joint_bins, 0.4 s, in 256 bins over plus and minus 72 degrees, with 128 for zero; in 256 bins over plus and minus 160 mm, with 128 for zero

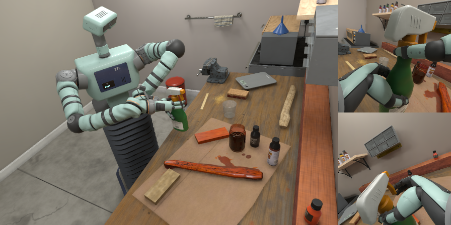R joints 72 20 -49 78 -98 38 -137, 510 180 246, -41 86 -31, 90 43 -1, 57, tips 12 2 105, 18 74 106, 3 70 106. L joints 109 38 -112 116 116 -139 -86, 495 181 158, 82 15 -55, 18 -98 0, 46, tips 14 -10 105, 18 -69 105, 4 -68 105. Torso joints 292. Camera 1293 -166 783, -77 29 -57, 45 88 -15

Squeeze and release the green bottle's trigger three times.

128 128 128 129 127 128 129 81 129 147 123 127 113 125 128 118 127 128 128 128 128 128 128 128 98 127 128 128 128 128 128 128 128 128 128
